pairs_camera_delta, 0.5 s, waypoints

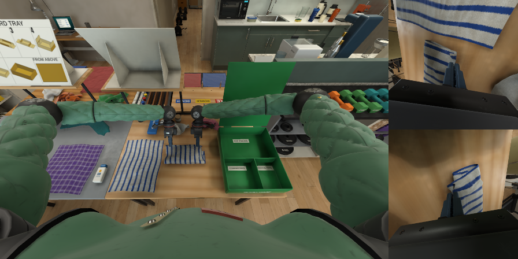R 22 95 831, -1 91 41, 0 41 -91, 2. L -151 95 831, 0 91 41, 0 -41 91, 2. Base. Head 0 52. Camera 763, 0 -61 -79

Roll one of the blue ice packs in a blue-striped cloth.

R: position x=+0 y=+17 z=+12 rotation rx=-1.3 ry=+0.0 rz=+0.0 grip=+3 | L: position x=+0 y=+17 z=+13 rotation rx=-1.3 ry=-0.1 rz=+0.1 grip=+3 | base forward=+0 left=+0 turn_left=+0.0 | head pan=-0.1 tilt=-0.1
